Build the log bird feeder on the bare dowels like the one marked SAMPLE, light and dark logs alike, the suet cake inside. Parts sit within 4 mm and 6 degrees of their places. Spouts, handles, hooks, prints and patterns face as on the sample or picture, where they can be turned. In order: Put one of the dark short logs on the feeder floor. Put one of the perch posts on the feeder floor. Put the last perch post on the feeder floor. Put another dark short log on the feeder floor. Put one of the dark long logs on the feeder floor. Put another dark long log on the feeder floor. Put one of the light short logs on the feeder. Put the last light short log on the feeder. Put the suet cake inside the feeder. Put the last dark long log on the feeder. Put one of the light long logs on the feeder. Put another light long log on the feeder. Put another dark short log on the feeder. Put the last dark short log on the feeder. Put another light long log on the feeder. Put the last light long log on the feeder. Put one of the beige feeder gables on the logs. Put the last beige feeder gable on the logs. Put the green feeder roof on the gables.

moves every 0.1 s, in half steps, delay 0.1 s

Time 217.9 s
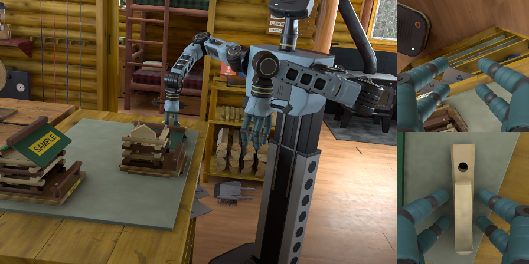C520 R478651682500600500490500599032t519476631i519524631m481524631r481476631e509562743 L547599517500600500451500413032t519524631i519476631m481476631r481524631e621563527

Rt499506500i500494500m500495500r500506500
Rt500503499i500497499m500497499r500504499
R501504502t500509497i500487496m500487496r500513496
Rt500515495i500479492m500478492r500522492
Rt500515495i500478491m500478491r500524491
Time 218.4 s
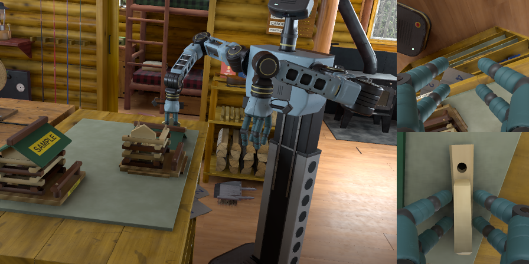C520 R478652682500600500490500599018t519482629i519516629m481516629r481483629e509562743 L547599517500600500451500413032t519524631i519476631m481476631r481524631e621563527

Ri500482493m500482493r500520492
R501500502
R501492502
R500478500i500482492
R498454491
R497432477500502500500
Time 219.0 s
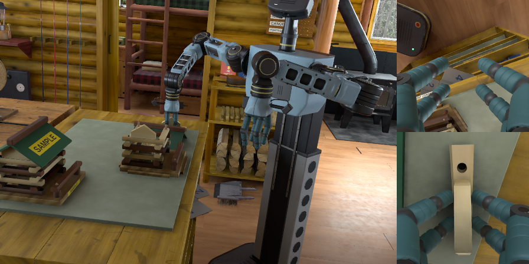C520 R478650682500600500490500599016t519484629i519516629m481516629r481484629e510561743 L547599517500600500451500413032t519524631i519476631m481476631r481524631e621563527

R494418448499504498500
R489414421499506498500
R484418399500508500500
R481424386500508500500
